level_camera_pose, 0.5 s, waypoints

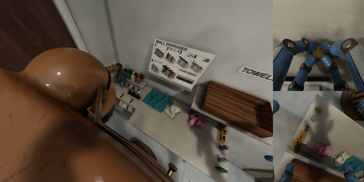R 641 478 -78, 0 100 0, -70 0 71, 195, tips 0 -110 179, 109 0 179, 0 109 179, -109 0 179. L -194 921 799, 0 100 0, -98 0 -20, 20, tips 0 20 178, 20 0 178, -1 -20 178, -20 1 178. Base. Head 45 53. Camera 946, 0 80 60, 100 0 0
R660619230500600500430500571195t500500500i500500500m500500500r500500500 L452730450500600500402500480020t500500500i500500500m500500500r500500500 B500500500 E500500

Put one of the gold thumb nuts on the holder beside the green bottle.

L452712454501600501402502480005t500493496i490501495m501511494r510499495
